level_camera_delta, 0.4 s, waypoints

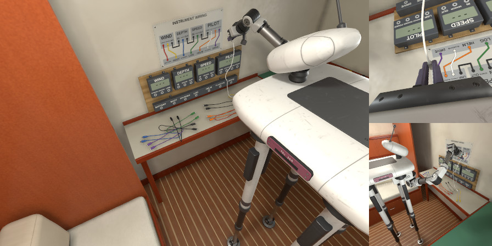R 237 462 1219, -30 66 69, -92 0 -40, 11. Base. Camera 1705, -7 68 73, 99 11 0

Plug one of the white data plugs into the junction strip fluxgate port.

R500463500502497501489
